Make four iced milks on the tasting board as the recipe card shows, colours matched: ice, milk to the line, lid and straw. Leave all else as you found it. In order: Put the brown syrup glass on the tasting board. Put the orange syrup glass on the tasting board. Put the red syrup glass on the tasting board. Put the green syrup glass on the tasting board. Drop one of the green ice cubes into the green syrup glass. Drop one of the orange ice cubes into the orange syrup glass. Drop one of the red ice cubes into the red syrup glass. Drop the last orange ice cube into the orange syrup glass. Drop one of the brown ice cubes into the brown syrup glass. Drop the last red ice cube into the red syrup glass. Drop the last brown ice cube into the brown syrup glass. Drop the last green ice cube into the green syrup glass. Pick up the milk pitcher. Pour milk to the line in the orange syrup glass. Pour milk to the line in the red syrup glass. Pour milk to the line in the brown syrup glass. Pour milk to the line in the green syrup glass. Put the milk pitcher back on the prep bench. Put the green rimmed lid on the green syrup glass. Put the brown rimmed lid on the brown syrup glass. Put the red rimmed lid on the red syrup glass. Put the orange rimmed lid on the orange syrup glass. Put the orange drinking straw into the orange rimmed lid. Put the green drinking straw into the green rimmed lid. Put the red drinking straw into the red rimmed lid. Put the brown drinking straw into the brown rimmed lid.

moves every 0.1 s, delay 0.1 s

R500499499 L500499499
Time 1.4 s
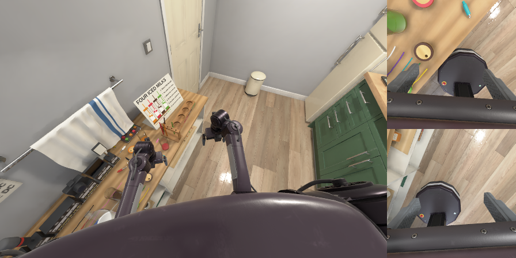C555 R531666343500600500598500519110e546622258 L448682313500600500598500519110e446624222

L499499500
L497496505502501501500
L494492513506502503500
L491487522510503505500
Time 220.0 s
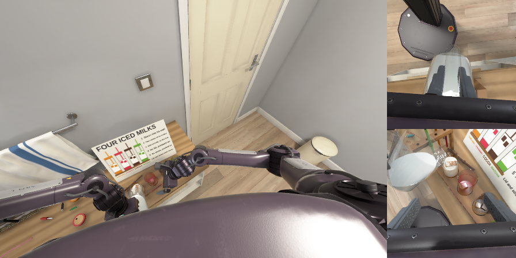C555 R461668291438578494490500599110e579605291 L437675249512595471408500461022e376564241

R518499512 L508492505
R518499512 L511491508500500500500
R518499512 L513491510499500500500
R518500513 L516491513e508501522
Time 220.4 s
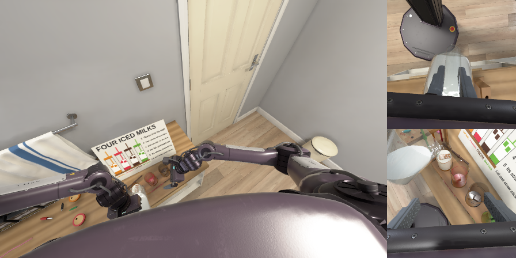C555 R468668296437578494490500599110e585602291 L440672252513595470408500461022e376565244

R517500512 L518493514500500500500e509502523
R516500511 L519496514499500499500e511505523
R514499509 L518499514499500499500e512506522
R509499505 L516501513499500499500
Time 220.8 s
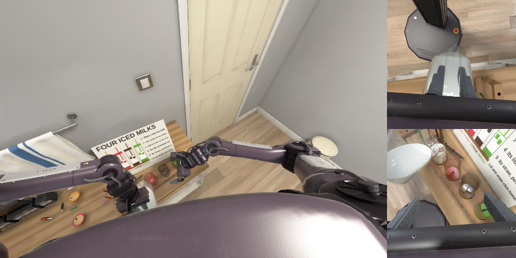C555 R474668302437578493490500599110e590599291 L447670258514594467408500461022e380566253

L515502511
L511502509499500500500
L508501506
L505499504499500499500
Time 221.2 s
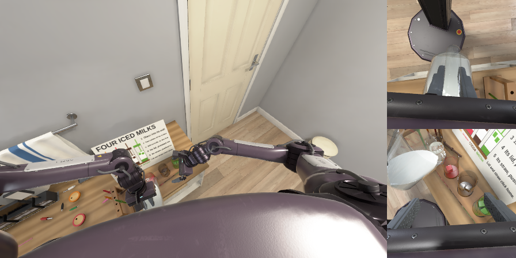C555 R476668303437578493490500599110e591598290 L452672262514593465408500461022e385569261

L502497502499500499500
L500496501499500499500
L500496500499500500500
L500496500499500500500
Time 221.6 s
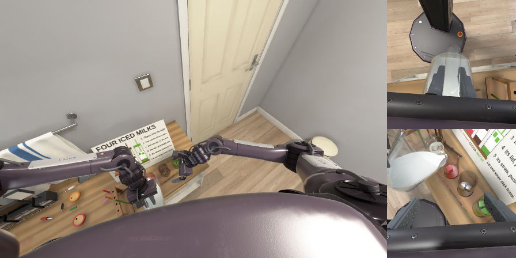C555 R476668303437578493490500599110e591598290 L453672264516592463408500461022e386570262

hold
L500497501499500500500
L500496500
hold
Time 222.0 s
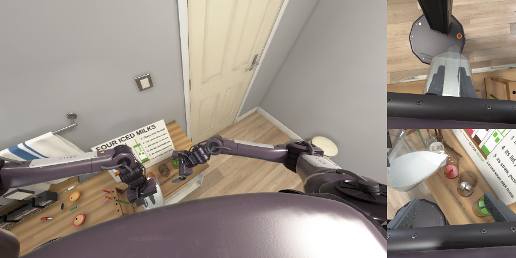C555 R476668303437578493490500599110e591598290 L453671264516591461408500461022e386569263

L501497500500500500500
L501497500
L500497500500500499500
L500497500
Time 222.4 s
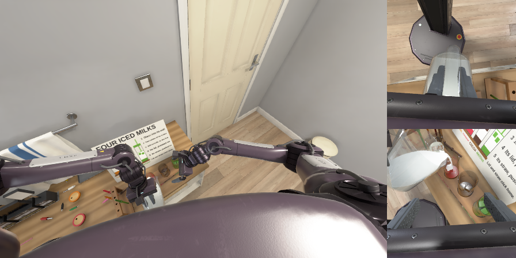C555 R476668303437578493490500599110e591598290 L453671264516590460408500461022e386569263

L500497500499500500500
L501497500
L501497500
L500497500500500500500
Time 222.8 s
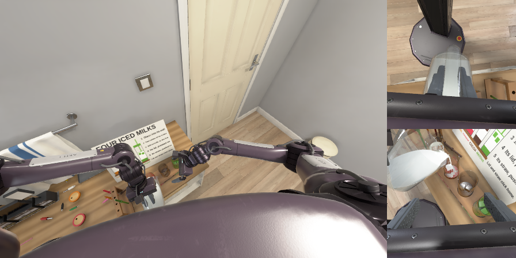C555 R476668303437578493490500599110e591598290 L453670264517589459408500461022e386569263

L500497500
L500497500499500500500
hold
L501497500
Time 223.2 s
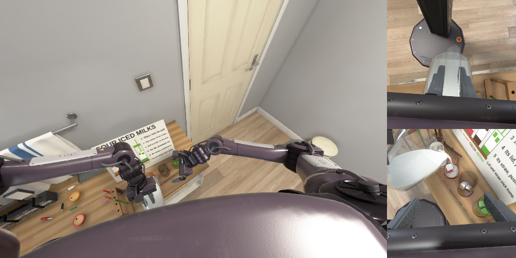C555 R476668303437578493490500599110e591598290 L453670265518589457408500461022e386569263

L501497500500500500500
L500497500
L500497500499500500500
hold
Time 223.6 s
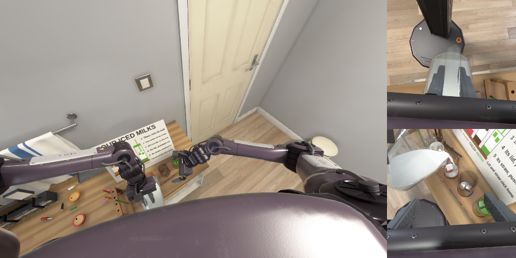C555 R476668303437578493490500599110e591598290 L452669265518588457408500461022e386569264

L501497500
L501497499500500499500
hold
L500498499
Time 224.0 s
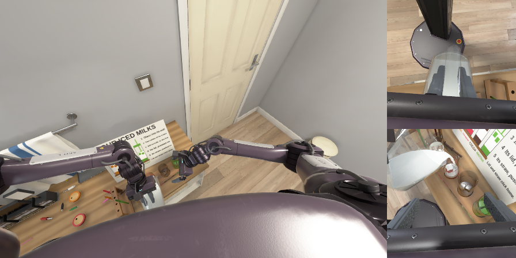C555 R476668303437578493490500599110e591598290 L453669265519588456408500461022e386569264

L500498500
hold
hold
hold
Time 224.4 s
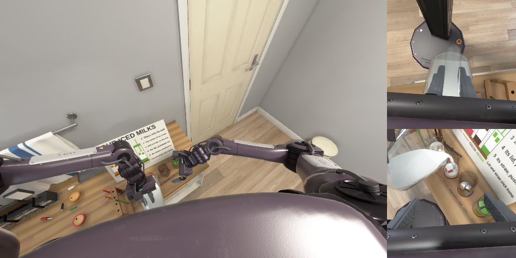C555 R476668303437578493490500599110e591598290 L452669265519588456408500461022e386569264

hold
hold
hold
hold
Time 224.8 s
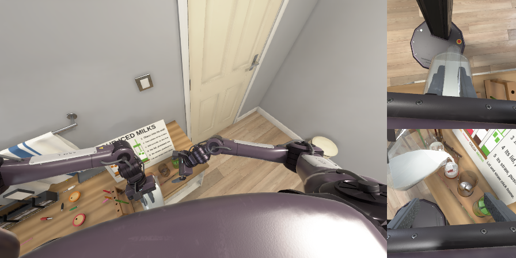C555 R476668303437578493490500599110e591598290 L452669265519588456408500461022e386569264

hold
hold
hold
hold
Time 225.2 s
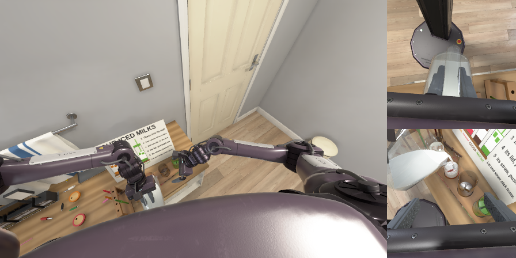C555 R476668303437578493490500599110e591598290 L452669265519588456408500461022e386569264

hold
L500497500499500500500
hold
L501497500
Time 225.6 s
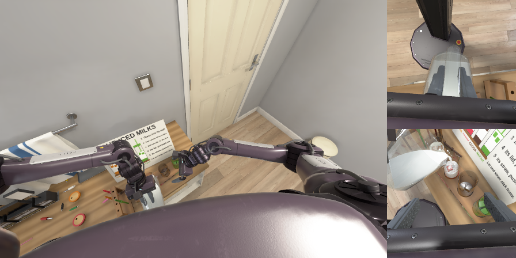C555 R476668303437578493490500599110e591598290 L452668265519587455408500461022e386569264

L501497499500500500500
hold
hold
hold
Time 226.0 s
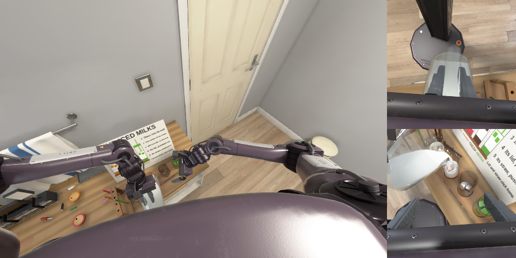C555 R476668303437578493490500599110e591598290 L452668265519587454408500461022e386568264

hold
hold
hold
hold
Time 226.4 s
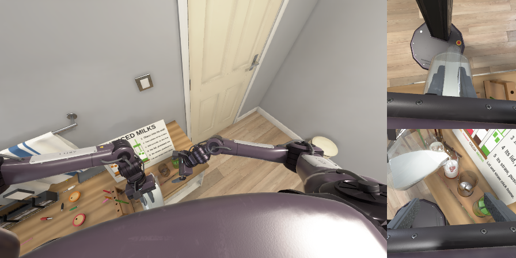C555 R476668303437578493490500599110e591598290 L452668265519587454408500461022e386568264

hold
hold
hold
hold
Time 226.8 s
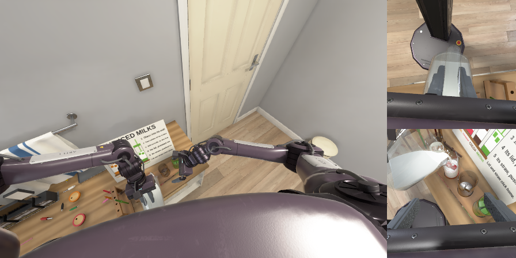C555 R476668303437578493490500599110e591598290 L452668265519587454408500461022e386568264

hold
hold
hold
hold
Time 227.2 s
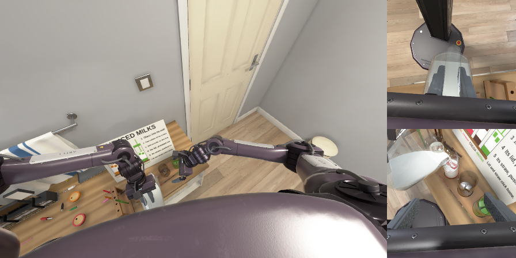C555 R476668303437578493490500599110e591598290 L452668265519587454408500461022e386568264

hold
hold
hold
L501500499501500501500
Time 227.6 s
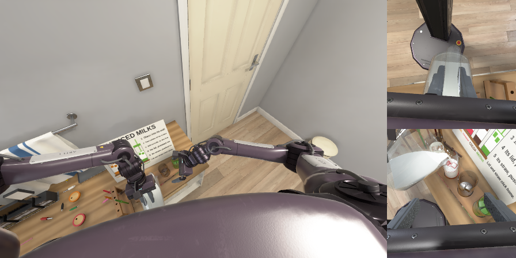C555 R476668303437578493490500599110e591598290 L452668265519587454408500461022e386568264

L501502498503500501500
L502503497504500501500
L502503496504500502500
L501504496504500502500
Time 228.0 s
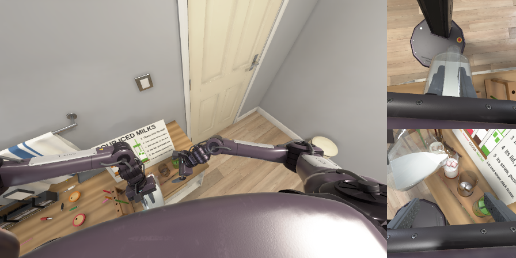C555 R476668303437578493490500599110e591598290 L453670264518589458408500461022e386569263

L501504497504500502500
L502503498504500501500
L502502498503500501500
hold
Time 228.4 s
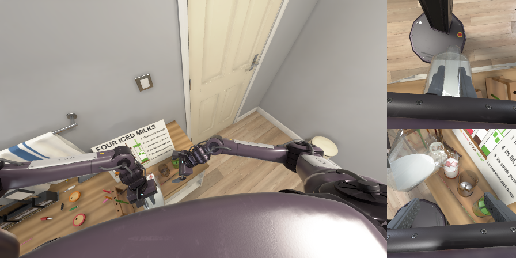C555 R476668303437578493490500599110e591598290 L453672264516592463408500461022e386570262

L501500499501500501500
hold
L501498499501500500500
hold
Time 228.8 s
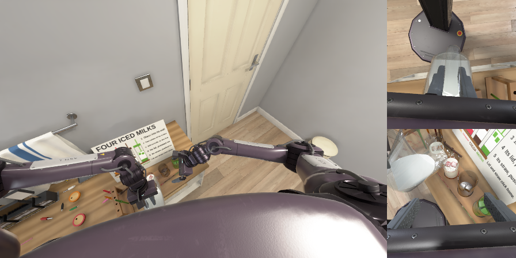C555 R476668303437578493490500599110e591598290 L453673263515592464408500461022e386570262

hold
hold
hold
hold
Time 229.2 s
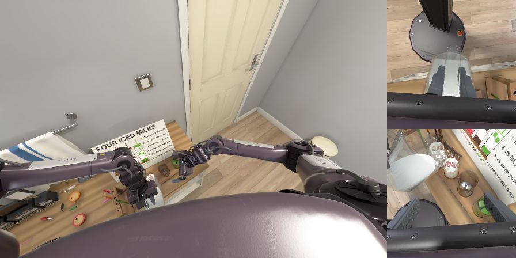C555 R476668303437578493490500599110e591598290 L453672263515592464408500461022e386570262

hold
hold
hold
hold
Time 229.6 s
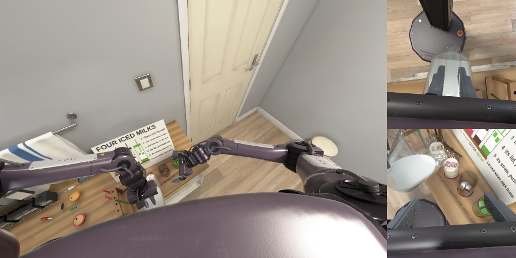C555 R476668303437578493490500599110e591598290 L453672263515592464408500461022e386570262

hold
hold
hold
hold
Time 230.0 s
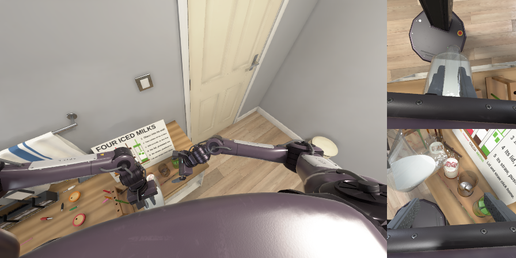C555 R476668303437578493490500599110e591598290 L453672263515592464408500461022e386570262

hold
R508499504 L501498500
R515499509 L502497501
R517499512 L504495503500500500500
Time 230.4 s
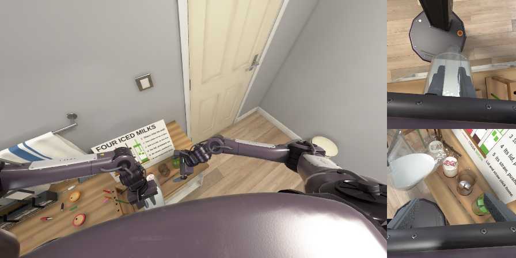C555 R478668304437578494490500599110e592598290 L453672263515592464408500461022e386570262

R518500512 L507493505
R518499512 L511491507499500500500
R518499512 L514490509
R518499512e508491502 L516491512
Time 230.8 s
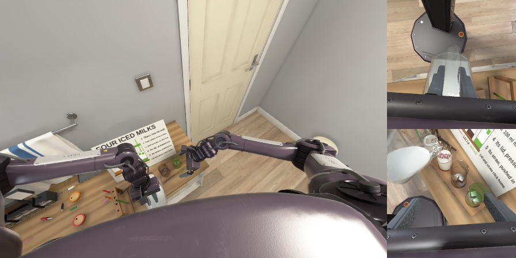C555 R485668310437578494490500599110e597595290 L457670266516591463408500461022e387570265

R518500511e508491502 L518493514499500499500
R516500510e507493501 L519496514
R513499509 L518498513499500500500e517501518
R508499506 L515501512499500500500e516501516
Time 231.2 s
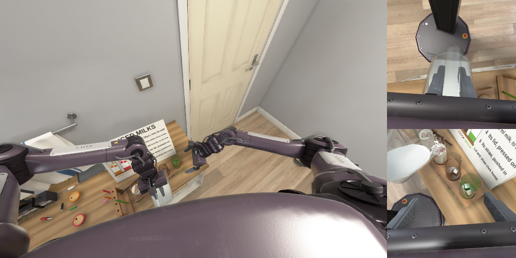C555 R492668315437578493490500599110e600591290 L464668272516591461408500461022e393571271

R503499501 L513503511499500499500
L510502508499500499500
L508501506499500499500
L504500504
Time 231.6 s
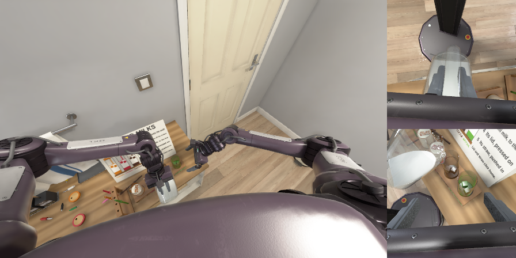C555 R493668316437578493490500599110e601590290 L470669277517589459408500461022e399572277

R500500498 L501498502499500499500
L500496501
L499496500499500500500
L499497500498500500500
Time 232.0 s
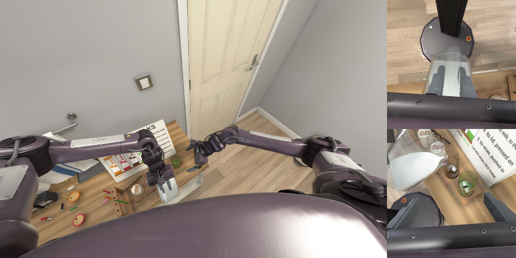C555 R493668316437578493490500599110e601590290 L470669278518588457408500461022e400573278

L500497500
L500497500
L499497500499500499500
L499497500
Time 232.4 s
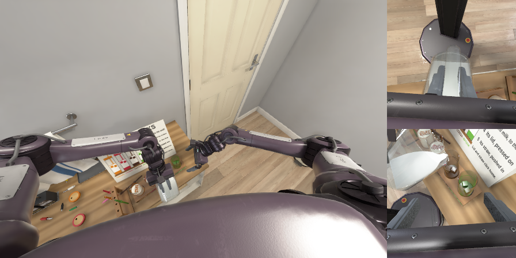C555 R493668316437578493490500599110e601590289 L470668279519587455408500461022e401573278

hold
L500497500500500500500
L500497500499500500500
L499497500499500500500
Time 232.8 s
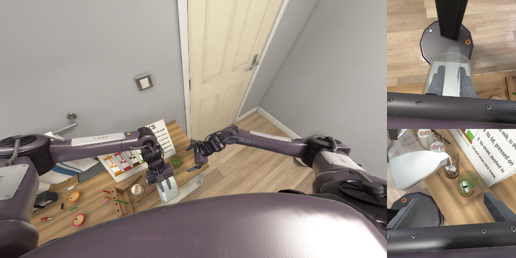C555 R493668316437578493490500599110e601590290 L470668279520586454408500461022e401572278

L499497499
L500497499499500499500
L500497500
L499497500
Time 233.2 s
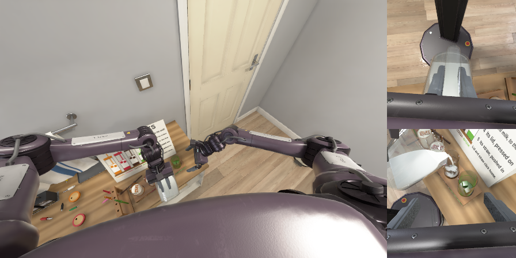C555 R493668316437578493490500599110e601590290 L470667279520585452408500461022e401572279

L499497500500500500500
L500497500499500500500
L500497500
L500497500499500500500
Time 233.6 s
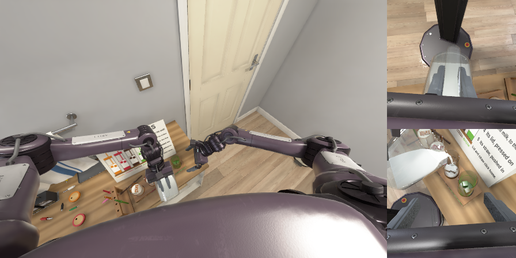C555 R493668316437578493490500599110e601590290 L470666279520585451408500461022e401572279

L500497500499500499500
Le502496503
L499497499
L499497500499500500500e503493505
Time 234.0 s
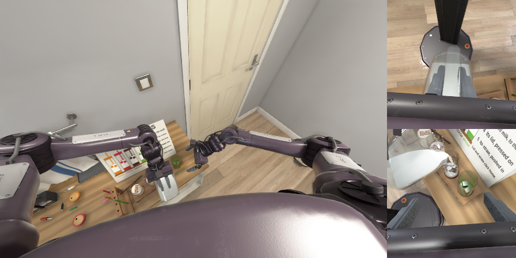C555 R493668316437578493490500599110e601590289 L470666280521584450408500461022e401572279

Le504493506
L500498500
L500497500500500500500
hold
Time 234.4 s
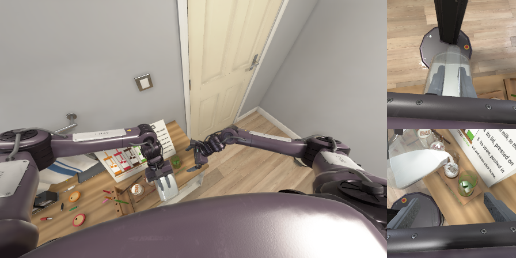C555 R493668316437578493490500599110e601590289 L470666280521583448408500461022e402569281

L499498499
hold
hold
hold
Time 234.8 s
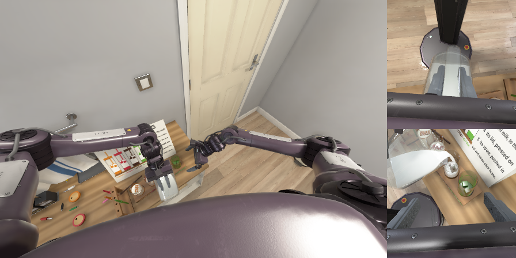C555 R493668316437578493490500599110e601590290 L470665280521583448408500461022e402569281

hold
hold
R499499499 L499498499
hold
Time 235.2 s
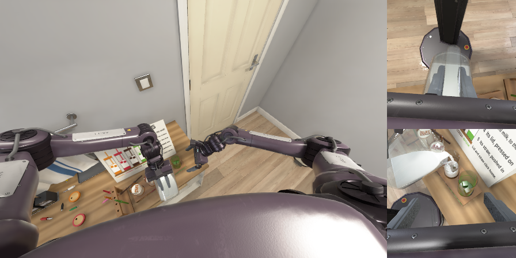C555 R493668316437578493490500599110e601590289 L469665280521583448408500461022e402569281

hold
hold
L500499499
R500500498
